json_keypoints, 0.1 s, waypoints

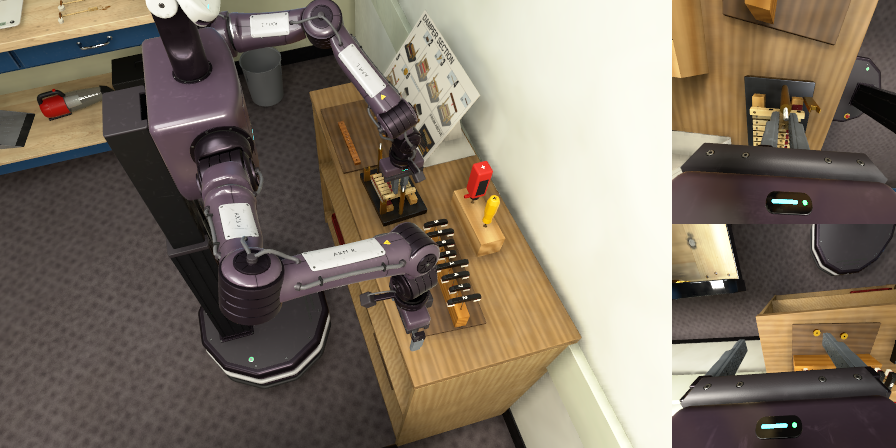R 362 -497 212, 0 0 -100, 0 100 0, 110. L 500 -79 112, 0 0 -100, -100 -6 0, 13. Base. Camera 149 -869 1229, 11 54 -83, 96 -26 -4
{"right": {"points": [362.4, -497.0, 332.4, 362.0, -561.7, 212.2, 362.1, -431.7, 212.5]}, "left": {"points": [500.7, -78.6, 232.3, 483.7, -79.7, 112.4, 516.8, -77.6, 112.2]}, "base": [0.0, 0.0, 0.000]}

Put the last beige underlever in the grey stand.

{"right": {"points": [362.3, -496.9, 332.3, 362.0, -561.8, 212.2, 362.2, -431.8, 212.4]}, "left": {"points": [500.4, -76.0, 224.4, 489.9, -76.7, 104.4, 510.1, -75.4, 104.3]}, "base": [-0.6, 0.2, 0.000]}
